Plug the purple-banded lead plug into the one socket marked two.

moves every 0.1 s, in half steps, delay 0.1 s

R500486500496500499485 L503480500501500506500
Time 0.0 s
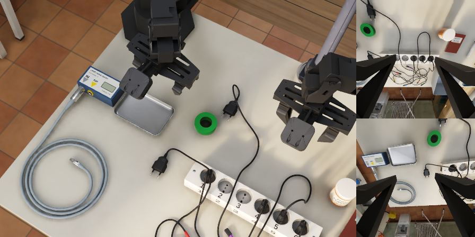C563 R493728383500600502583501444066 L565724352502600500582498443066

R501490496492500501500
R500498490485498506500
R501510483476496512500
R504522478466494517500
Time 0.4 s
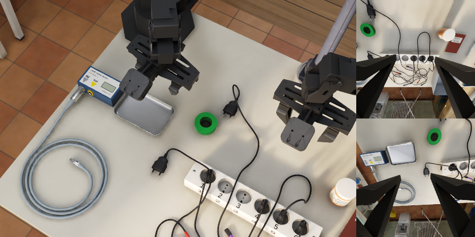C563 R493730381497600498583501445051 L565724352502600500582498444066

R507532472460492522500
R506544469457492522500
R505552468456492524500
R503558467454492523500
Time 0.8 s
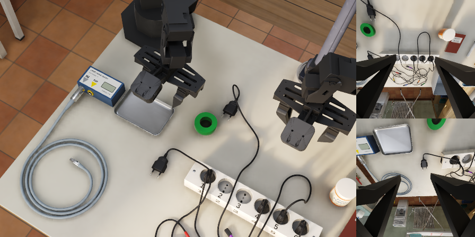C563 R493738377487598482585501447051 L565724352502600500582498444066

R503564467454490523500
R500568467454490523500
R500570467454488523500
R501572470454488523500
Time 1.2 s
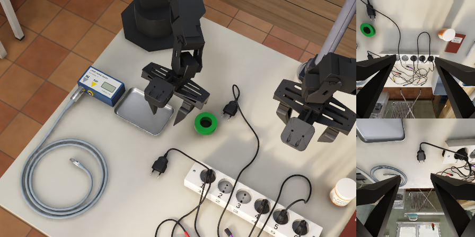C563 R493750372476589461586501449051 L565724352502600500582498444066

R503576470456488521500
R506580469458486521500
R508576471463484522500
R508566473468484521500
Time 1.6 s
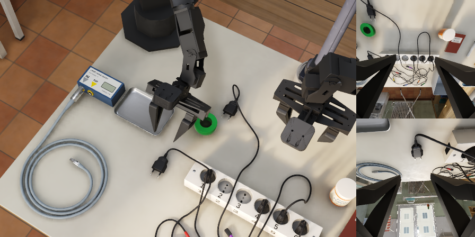C563 R492765368468573439587497451051 L565724352502600500582498443066

R509556479476484517500
R509546482
R508532486492490507500
hold
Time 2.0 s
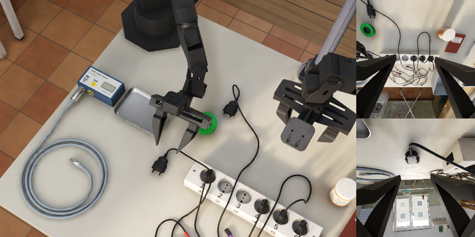C563 R492773365466564431589499455051 L565724352502600500582498443066

hold
hold
R504496498
hold
hold
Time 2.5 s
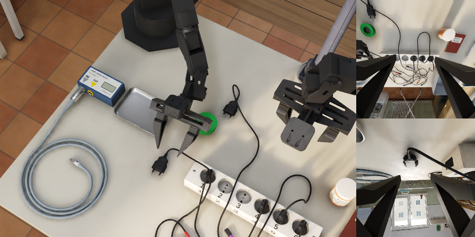C563 R493775365467564430590499456051 L565724352502600500582498443066

hold
R494506498500500500500
R486520499500502500500
R481534495501502498500
R478542493
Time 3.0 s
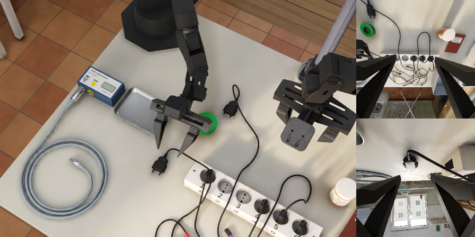C563 R492777365467564431590499456051 L565724352502600500582498443066

R483538492
R489530494
R494516495
hold
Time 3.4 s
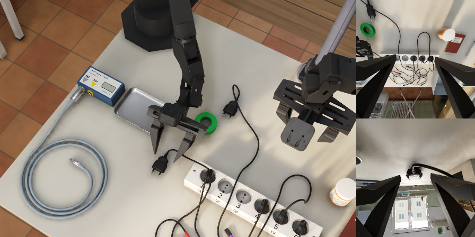C563 R490783364467565431590499456051 L565724352502600500582498443066

hold
hold
hold
hold
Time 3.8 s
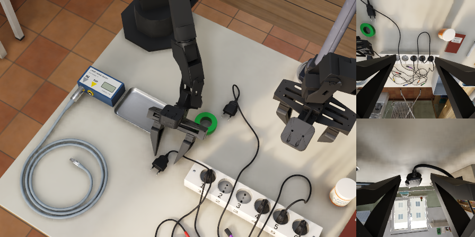C563 R490785364467565431590499456051 L565724352502600500582498443066

hold
R491496495497502500483
R487498495
hold
R485496496
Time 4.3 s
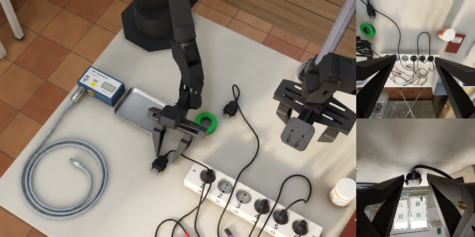C563 R490785364467565431590499456034 L565725352502600500582498443066

R488496496
hold
hold
hold
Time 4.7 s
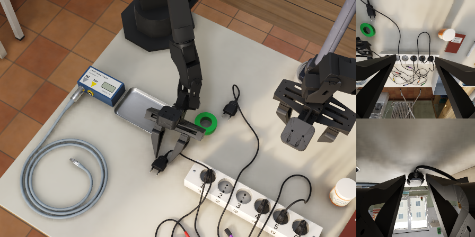C563 R489785363467564431590500456034 L565725352502600500582498443066

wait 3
R501492498496500502500
R504488501495500503500
hold
hold
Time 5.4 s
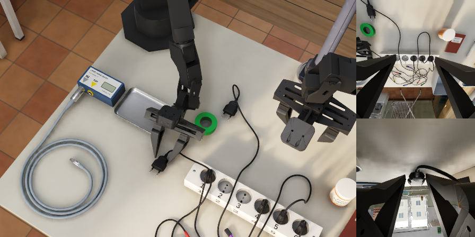C563 R489785364466563431590500456034 L565725352502600500582498443066

R507490498
hold
R505490497497500500466
hold
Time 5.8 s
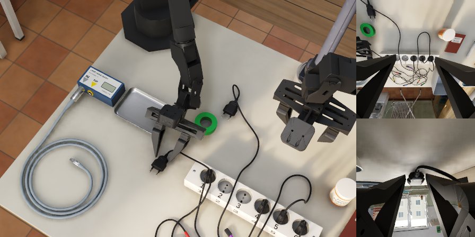C563 R489785364465563431590501456031 L565725352502600500582498443066

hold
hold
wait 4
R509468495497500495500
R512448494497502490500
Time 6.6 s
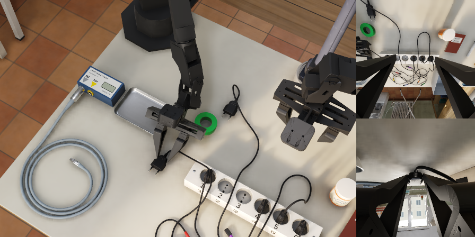C563 R489785364465563431589501455025 L565725352502600500582498443066

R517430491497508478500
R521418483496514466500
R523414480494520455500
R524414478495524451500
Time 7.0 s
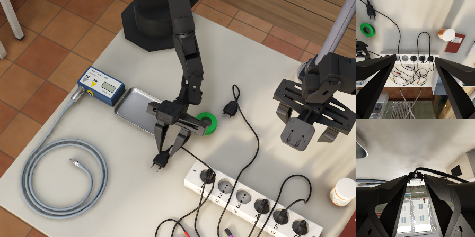C563 R491779365469569434588494452027 L565725352502600500582498443066

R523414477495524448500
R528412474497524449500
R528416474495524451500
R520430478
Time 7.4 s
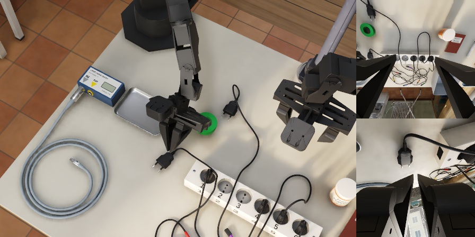C563 R495770363480577439578475443002 L565725352502600500582498443066

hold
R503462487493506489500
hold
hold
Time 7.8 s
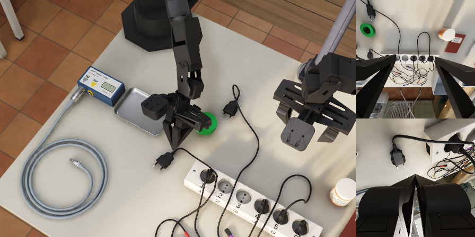C563 R497766362485579441571467438000 L565725352502600500582498443066

R501492498499502507540
R500500503502504517540
R503514510506506525540
R507524511508506532500
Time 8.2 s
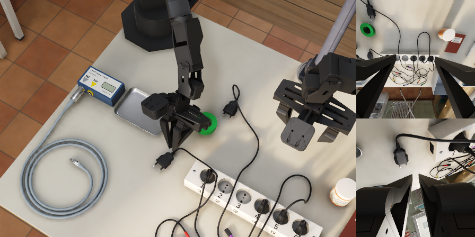C563 R496768363480580443570471435015 L565725352502600500582498443066

R506530512510506536500
R503534512509508537500
R503534510507506533500
R505528507506506528500
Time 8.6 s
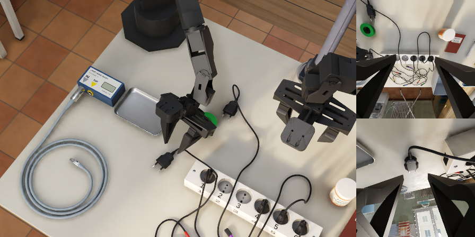C563 R496776368460578451570492429041 L565725352502600500582498443066

R506514499502502520500
hold
hold
hold
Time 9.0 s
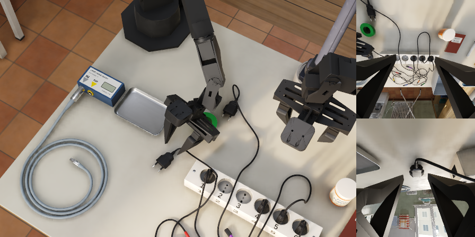C563 R496779369453576454570500428041 L565725352502600500582498443066

R509488489496500499500
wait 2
R499502482496504499500
R491516473497506500500
R488522470
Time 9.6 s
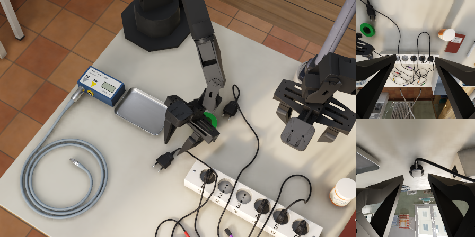C563 R496780368452575455569500428041 L565725352502600500582498443066

R487518472497502498500
R490508477
hold
hold
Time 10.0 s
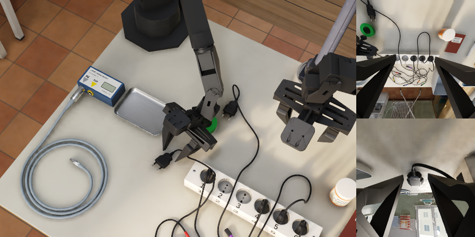C563 R494785366452576456568501427041 L565725352502600500582498443066

hold
R500488487
hold
hold
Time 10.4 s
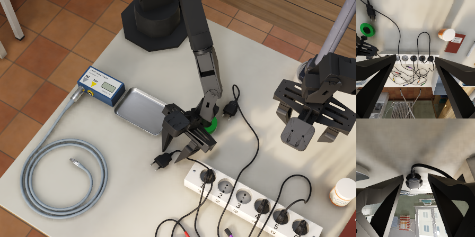C563 R494785366452576456569501427041 L565725352502600500582498443066

R494486488494504501490
R489486489495504503500
R486484489493506505500
R487486487
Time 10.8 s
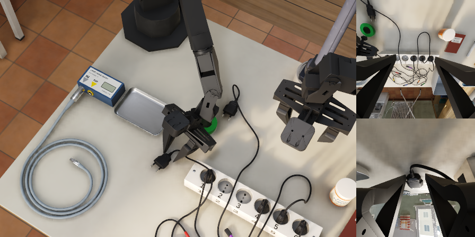C563 R494785366452576456568501427031 L565725352502600500582498443066

R490486487
hold
hold
hold
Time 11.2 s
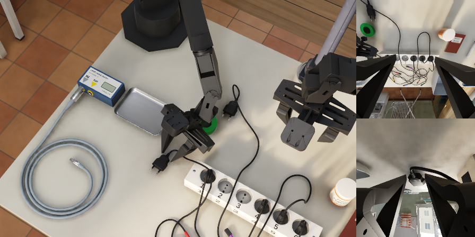C563 R492785366450574456567502426031 L565725352502600500582498443066

hold
hold
hold
R497470485494498501500
R495456483493492502500
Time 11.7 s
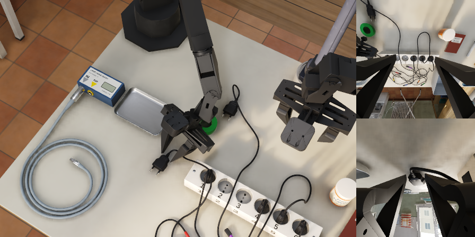C563 R492785366450574456567502426031 L565725352502600500582498443066

R492452484494478501500
R490454484494468498500
R489466491495472496500
hold
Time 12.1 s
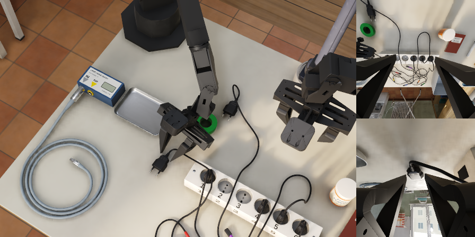C563 R491781364456574450576502436031 L565725352502600500582498443066

R495476493494492498500
hold
hold
hold
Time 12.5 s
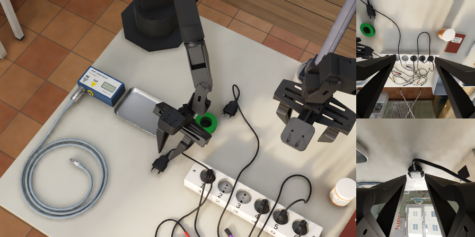C563 R491781365458575449579502438031 L565725352502600500582498443066

hold
R495482491492498497500
R495488491491494493500
R493496489490492490500
R493500492491490488500
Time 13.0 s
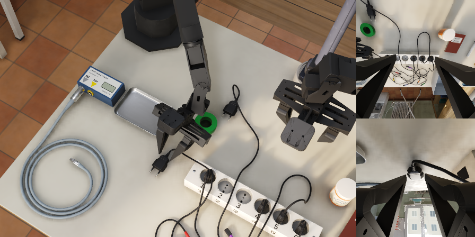C563 R491783364461575447580499440031 L565725352502600500582498443066

R495494493492492491500
hold
R498482493
hold
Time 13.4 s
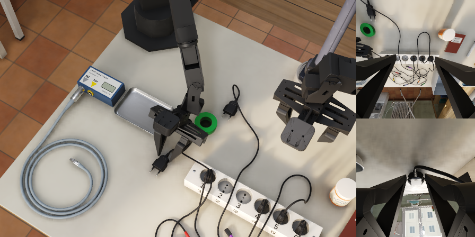C563 R491785364465576445582496443031 L565725352502600500582498443066

hold
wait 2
R496478492494502498469
R495478491
hold
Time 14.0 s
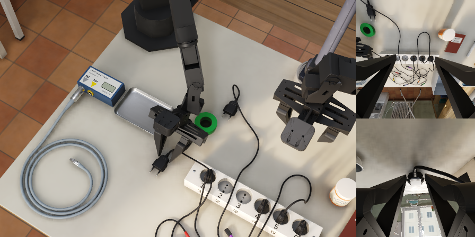C563 R491785364466576444583496444028 L565725352502600500582498443066

R495478491494500498500
hold
hold
hold
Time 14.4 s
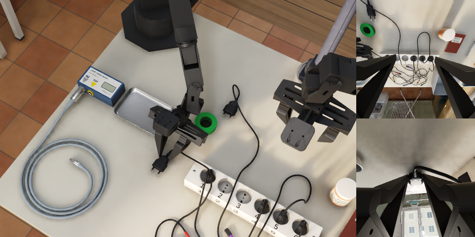C563 R491785364466576444582496444025 L565725352502600500582498443066

R498458493494502495500
R501436493495506491500
R505418491494512478500
R510410485495520468500
R514406478494526459500
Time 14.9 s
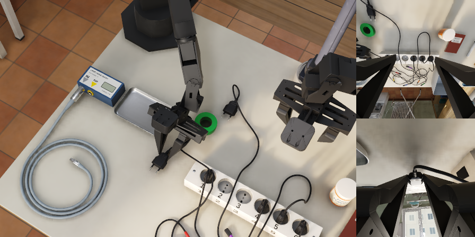C563 R491781365468578446582494443025 L565725352502600500582498443066

R520406475493528454500
R524406476494528452500
R528408474495528451500
R531408473495528451500
